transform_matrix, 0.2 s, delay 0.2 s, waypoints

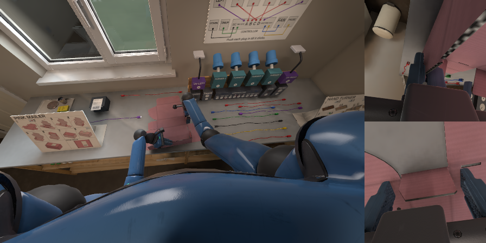R 581 -126 58, -1 0 -100, -100 -3 1, 94. L 381 28 73, -6 -70 -71, 99 4 -13, 7. Base. Camera 93 -10 887, 48 -8 -88, -16 -99 0
right matrix: 0.029 -1.000 -0.008 0.581 -1.000 -0.029 -0.001 -0.126 0.001 0.008 -1.000 0.058; gripper: 0.094
left matrix: -0.120 0.991 -0.063 0.381 0.713 0.042 -0.700 0.028 -0.691 -0.129 -0.712 0.073; gripper: 0.007
base: 0.000 0.000 0.000

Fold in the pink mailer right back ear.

right matrix: 0.038 -0.999 0.002 0.566 -0.999 -0.038 -0.002 -0.126 0.002 -0.001 -1.000 0.047
left matrix: -0.125 0.990 -0.071 0.380 0.714 0.040 -0.699 0.028 -0.689 -0.138 -0.712 0.065; gripper: 0.000
